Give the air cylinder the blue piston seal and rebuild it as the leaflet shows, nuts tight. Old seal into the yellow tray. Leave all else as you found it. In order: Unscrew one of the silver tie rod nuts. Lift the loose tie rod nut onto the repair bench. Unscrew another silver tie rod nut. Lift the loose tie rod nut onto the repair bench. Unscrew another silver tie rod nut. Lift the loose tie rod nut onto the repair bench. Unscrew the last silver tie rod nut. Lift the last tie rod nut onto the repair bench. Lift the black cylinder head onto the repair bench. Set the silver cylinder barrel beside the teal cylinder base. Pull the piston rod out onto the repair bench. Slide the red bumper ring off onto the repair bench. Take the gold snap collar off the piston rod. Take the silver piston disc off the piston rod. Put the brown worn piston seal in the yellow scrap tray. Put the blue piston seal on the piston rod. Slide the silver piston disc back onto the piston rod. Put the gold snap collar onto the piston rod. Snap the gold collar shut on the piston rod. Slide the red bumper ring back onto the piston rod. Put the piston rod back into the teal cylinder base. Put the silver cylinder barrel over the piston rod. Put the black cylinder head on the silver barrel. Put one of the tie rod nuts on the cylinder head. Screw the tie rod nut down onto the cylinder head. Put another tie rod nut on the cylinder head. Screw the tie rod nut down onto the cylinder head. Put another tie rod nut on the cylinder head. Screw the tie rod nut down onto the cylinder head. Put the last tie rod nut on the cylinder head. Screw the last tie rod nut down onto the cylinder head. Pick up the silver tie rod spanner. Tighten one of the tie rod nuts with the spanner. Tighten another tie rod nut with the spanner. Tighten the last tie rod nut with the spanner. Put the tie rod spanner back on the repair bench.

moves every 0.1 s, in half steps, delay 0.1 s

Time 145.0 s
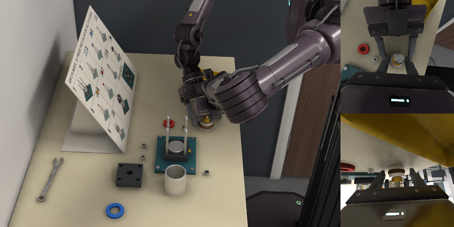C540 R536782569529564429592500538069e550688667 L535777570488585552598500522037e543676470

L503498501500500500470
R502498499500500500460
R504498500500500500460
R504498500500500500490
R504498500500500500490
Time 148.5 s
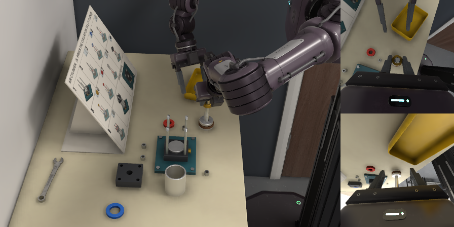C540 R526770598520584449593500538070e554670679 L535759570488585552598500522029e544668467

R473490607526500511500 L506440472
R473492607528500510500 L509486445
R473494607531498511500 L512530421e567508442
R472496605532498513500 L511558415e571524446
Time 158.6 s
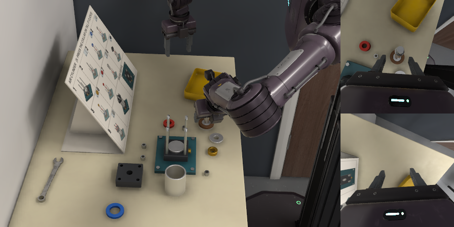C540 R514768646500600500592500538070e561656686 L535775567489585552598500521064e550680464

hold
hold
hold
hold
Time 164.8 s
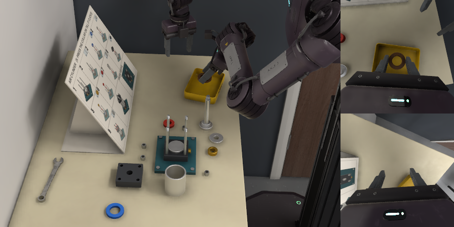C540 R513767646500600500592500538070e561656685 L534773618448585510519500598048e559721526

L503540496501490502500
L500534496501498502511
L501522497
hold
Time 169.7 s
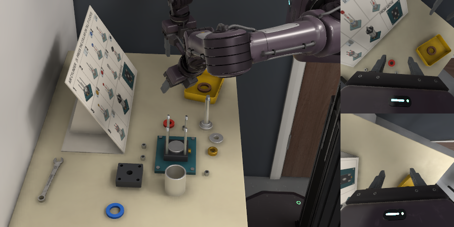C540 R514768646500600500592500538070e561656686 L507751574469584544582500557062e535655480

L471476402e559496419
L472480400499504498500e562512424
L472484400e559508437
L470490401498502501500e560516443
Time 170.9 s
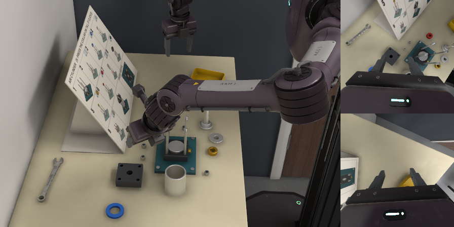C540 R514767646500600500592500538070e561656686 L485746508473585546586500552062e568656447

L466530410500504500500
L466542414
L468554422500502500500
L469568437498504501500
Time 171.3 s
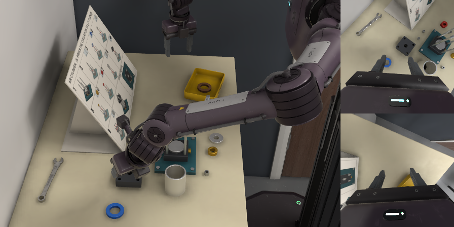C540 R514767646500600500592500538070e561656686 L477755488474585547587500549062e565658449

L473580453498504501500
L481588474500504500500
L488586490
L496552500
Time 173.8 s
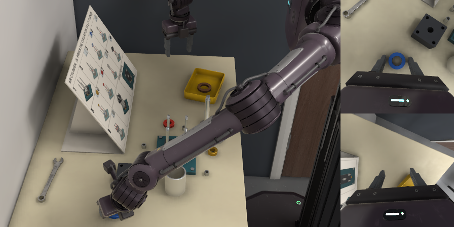C540 R514767646500600500592500538070e561656686 L468784483475584548589500546062e549677464

hold
hold
hold
hold
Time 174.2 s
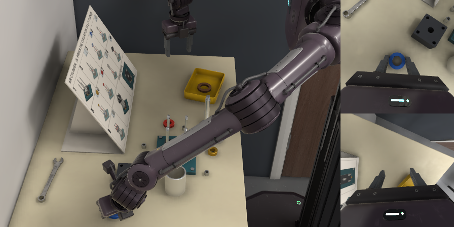C540 R514768646500600500592500538070e561656686 L468784483476584548589500546047e549677464

hold
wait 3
L504496500
hold
hold
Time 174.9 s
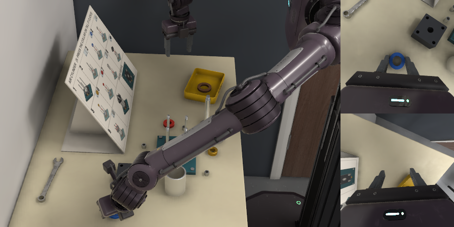C540 R514768646500600500592500538070e561656686 L468784482476584548589500546045e549677463

hold
L506468506
L511438512498504501500
L523418526498506501500
L537414544500506500500
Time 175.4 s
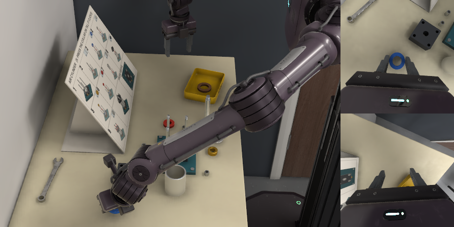C540 R513768646500600500592500538070e561656686 L469777484476585547589500545045e551671460

L547420559500506500500
L552430568499508498500
L555438575501508497500
L559444577502506499500
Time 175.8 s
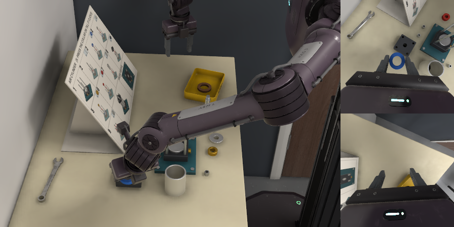C540 R514767646500600500592500538070e561656686 L478760495478585548591501541045e560661452

L562450578500504500500
L563456580500506500500
L563460584
L563464584502506499500e501488502
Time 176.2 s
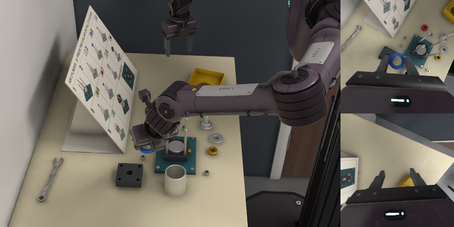C540 R514767646500600500592500538070e561656686 L491749513480585549593501537045e568658447

L565466583
L565470583500506500500
L566476585500506500500
L566478587500506500500
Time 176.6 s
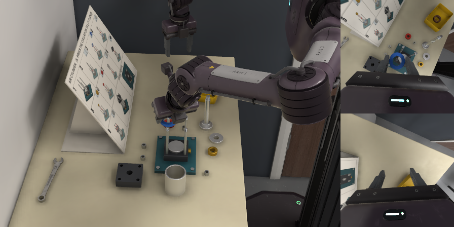C540 R514768646500600500592500538070e561656686 L505742531482585550594501533045e568656447

L566484587
L566490587500506500500e453490527
L566496587502508499500e444490539
L566504585502508499500
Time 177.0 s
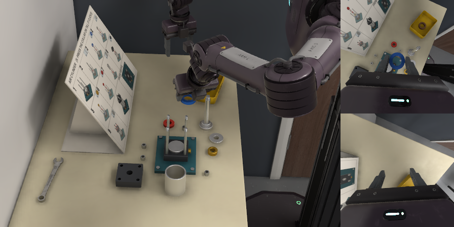C540 R514767646500600500592500538070e561656686 L520738551484585550596501529045e561655451

L563524580500508500500
L555542570500508500500
L537550544502506499500
L516550517502504499500
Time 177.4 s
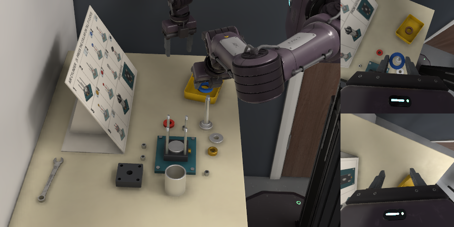C540 R514768646500600500592500538070e561656686 L533744569487585551597500524045e547657463

L504532500
L503508496501502502500
hold
hold
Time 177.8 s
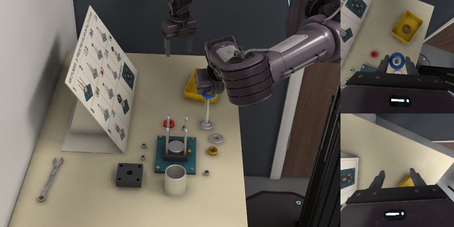C540 R514768646500600500592500538070e561656686 L535751571489585552598500521045e545661466

L502500499
hold
L501508497
L500520496e494502506
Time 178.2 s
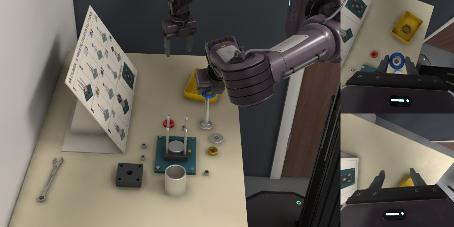C540 R514768646500600500592500538070e561656686 L535751571489585552598500521045e545661466

L501542497e492518511
L502566499e491538514
L504582498e491548518
L501584497e491546521
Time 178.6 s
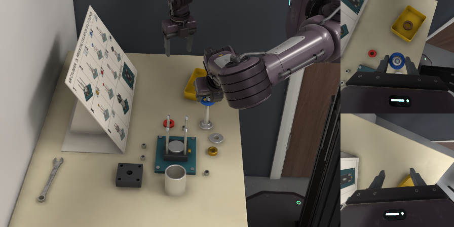C540 R514767646500600500592500538070e561656686 L534760571489585552598500521046e543666468

L502570499500500500497
L504552498500500500506
L504532498
hold
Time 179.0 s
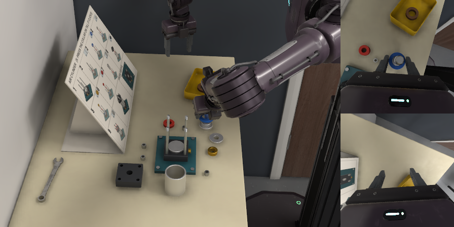C540 R514768646500600500592500538070e561656686 L534776571489585552598500521047e542674471

L502500499500498500504
hold
hold
hold
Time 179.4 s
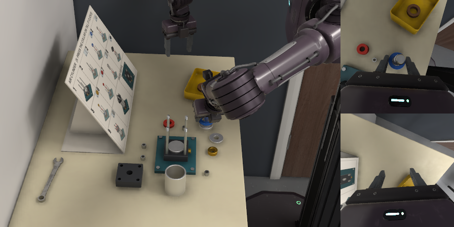C540 R514768646500600500592500538070e561656686 L534778571489585552598500522048e542675472

hold
hold
hold
L501500497
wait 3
L500502496
L500506496
L501508497
L502510499e506518499
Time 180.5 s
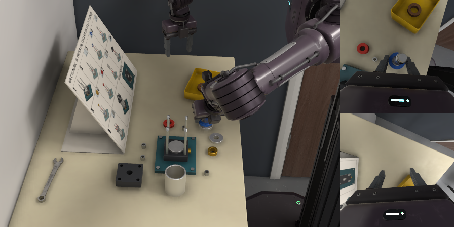C540 R514768646500600500592500538070e561656686 L534779570489585552598500522048e542676472

L502512499e510524497
L503518496498500501515e506520499
L503518496498500501500
hold
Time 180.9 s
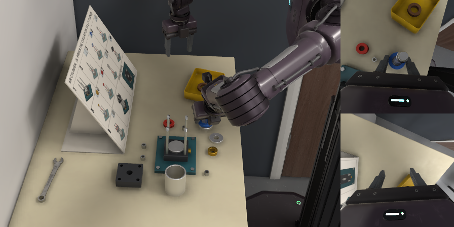C540 R514767646500600500592500538070e561656686 L534780570488584553598500522048e544679470

L503516496
hold
hold
hold
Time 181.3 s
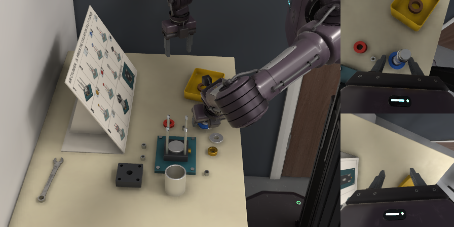C540 R513768646500600500592500538070e561656686 L534782570489585552598500522063e544680471

hold
hold
hold
hold
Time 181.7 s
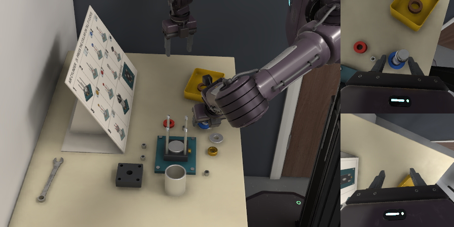C540 R514767646500600500592500538070e561656686 L534782570488585552598500522063e544680471

hold
L507498501
L512498501
L510500502
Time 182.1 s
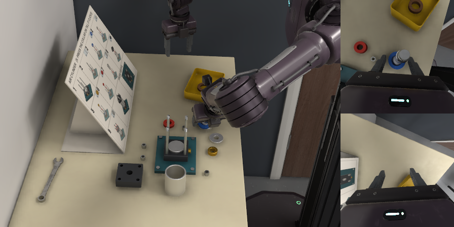C540 R514768646500600500592500538070e561656686 L534782570488585552598500522063e544680471

L505500502
L505498502
L505498502
L503498501
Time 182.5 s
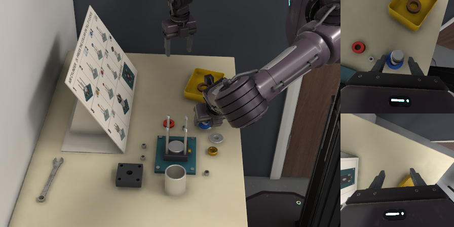C540 R514768646500600500592500538070e561656686 L536782571488585552598500522063e544680471

L499498498
L498500496
L498500496
hold
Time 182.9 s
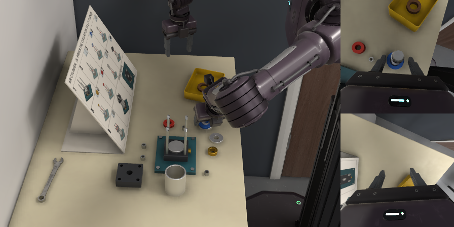C540 R514768646500600500592500538070e561656686 L535782571488585552598500522063e544680471

L499498498
hold
hold
L506500499
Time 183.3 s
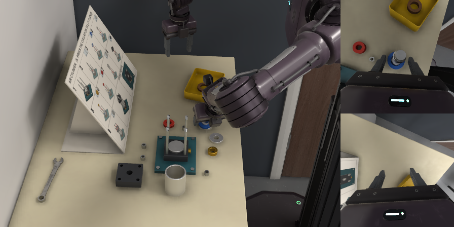C540 R514768646500600500592500538070e561656686 L535782570488585552598500522063e544680471

L509500500
L507498501
L505498502
hold
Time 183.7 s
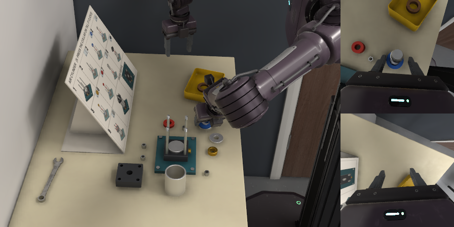C540 R514768646500600500592500538070e561656686 L536782570488585552598500522063e544680471

L503500501
L503500501
hold
L502498499
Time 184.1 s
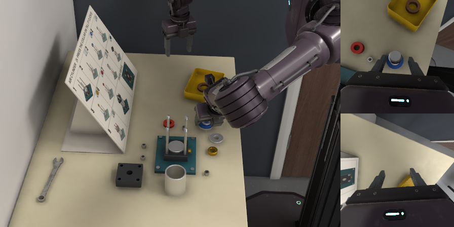C540 R514768646500600500592500538070e561656686 L536782571488585552598500522063e544681471

hold
L502494495
L500476482
L500460466500500500497
L515466442
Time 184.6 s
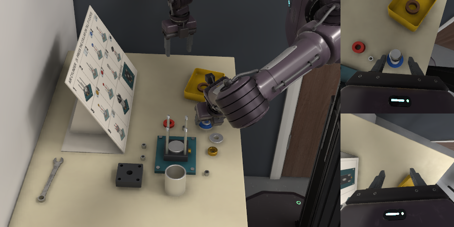C540 R514768646500600500592500538070e561656686 L536780569488585552598500522063e545679469

L529484426e564488432
L534504428e567500439
L531516438500500500497
L517512468
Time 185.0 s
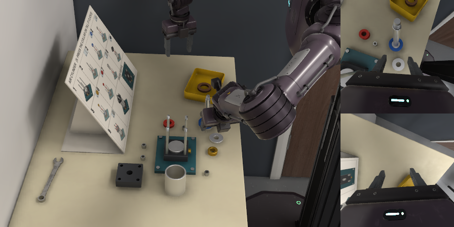C540 R514768646500600500592500538070e561656686 L541776555488585552598500522060e557675456

hold
L500500500
hold
hold
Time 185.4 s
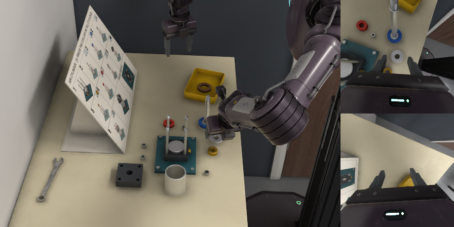C540 R513768646500600500592500538070e561656686 L542777551488585552598500522059e560675453

hold
hold
hold
hold
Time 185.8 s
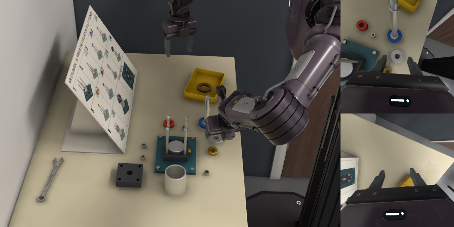C540 R514768646500600500592500538070e561656686 L543777551488585552598500522059e560675453

hold
L500512509
L499526516
L498530517
L497526515
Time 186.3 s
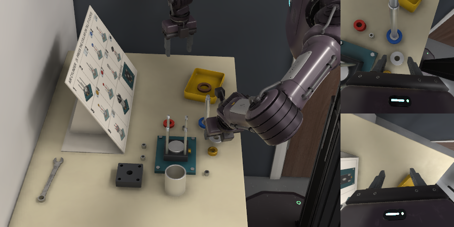C540 R514768646500600500592500538070e561656686 L542781553489585552598500522059e558677455

L498514510
hold
hold
L504498498500500500460
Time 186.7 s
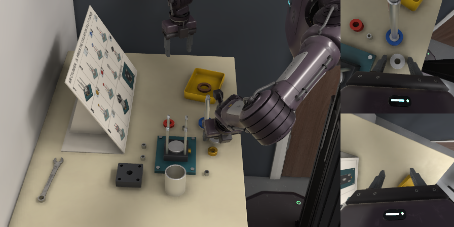C540 R514768646500600500592500538070e561656686 L542784555488585552598500522059e556680458

L502498499500502500460
L502500499500502500460
hold
L503500501500500500460
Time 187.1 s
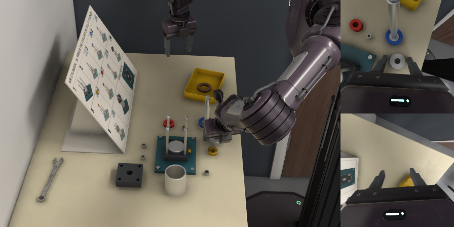C540 R514768646500600500592500538070e561656686 L542784555489585552598500521050e556680458

L503498501501498502460
L502498499501498502490
L502498499500500500490
L502498499500500500490
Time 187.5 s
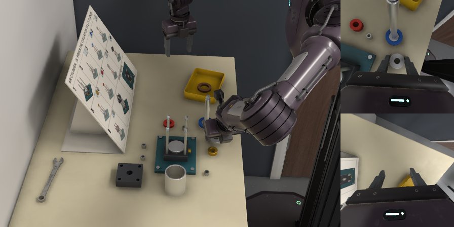C540 R514768646500600500592500538070e561656686 L542784555488585552598500522043e556680458

hold
L502500499
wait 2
L503472501
L503444501
